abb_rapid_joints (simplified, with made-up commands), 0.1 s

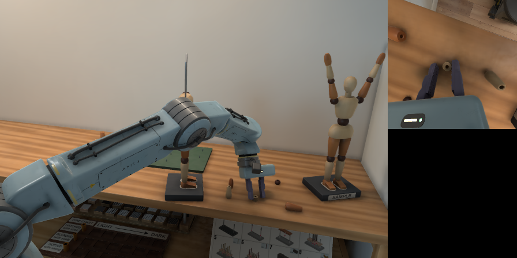R joints 41 71 26 49 -77 99 -75, 577 -411 19, -38 -22 -90, -50 86 0, 28. Torso joints 468. Camera -297 -430 541, 91 22 -34, 24 -97 2
MoveAbsJ [41.4,70.8,25.9,49.4,-77.2,99.1,-74.8], v10, fine, tool0;
g_MoveTo 27.7;
Set_torso [468.1];

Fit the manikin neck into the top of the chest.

MoveAbsJ [41.3,71.2,25.7,48.7,-77.2,99.2,-75.2], v30, fine, tool0;
